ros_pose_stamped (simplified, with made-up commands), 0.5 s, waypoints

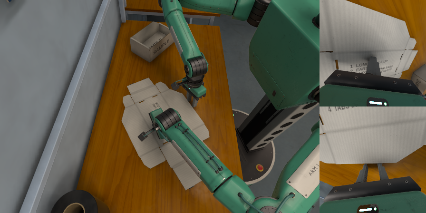R 390 -69 16, -4 13 -99, 32 -94 -13, 31. L 586 11 15, 10 -42 -90, 19 -88 44, 0. Base. Camera 684 395 789, -15 -52 -84, -97 24 3
right_pose: {position: {x: 0.3895, y: -0.0692, z: 0.0160}, orientation: {x: -0.984, y: -0.165, z: 0.012, w: 0.066}}
right_gripper: {position: 0.0306}
left_pose: {position: {x: 0.5864, y: 0.0113, z: 0.0150}, orientation: {x: 0.969, y: 0.104, z: 0.030, w: 0.222}}
left_gripper: {position: 0.0000}
base: {forward: 0.0000, left: 0.0000, turn_left: 0.000}

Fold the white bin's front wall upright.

right_pose: {position: {x: 0.3983, y: -0.0670, z: 0.0440}, orientation: {x: -0.982, y: -0.179, z: 0.003, w: 0.068}}
right_gripper: {position: 0.0299}
left_pose: {position: {x: 0.5854, y: 0.0118, z: 0.0021}, orientation: {x: 0.971, y: 0.105, z: 0.025, w: 0.215}}
left_gripper: {position: 0.0002}
